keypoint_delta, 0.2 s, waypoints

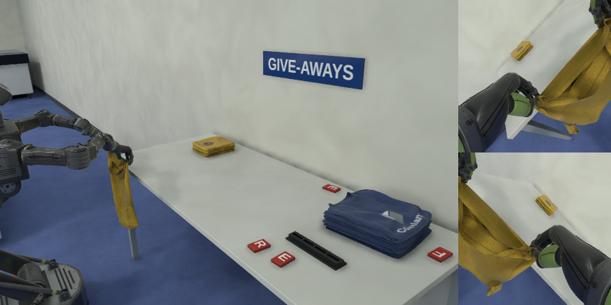R -583 719 1894, 11 98 15, 60 -19 78, 0, tips 17 52 119, 23 60 127, 3 55 125, -13 50 122, -27 52 109. L -738 725 2114, 17 98 3, -95 18 -27, 0, tips 15 -49 120, 21 -60 126, 4 -57 125, -12 -51 122, -27 -53 110. Base. Camera 828, -1 34 94, 100 3 0

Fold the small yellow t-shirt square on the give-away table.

R500500500t505529480i496471486m501488494r500500500l500500500 L500500500t506470480i498528487m501513493r500499500l500500500
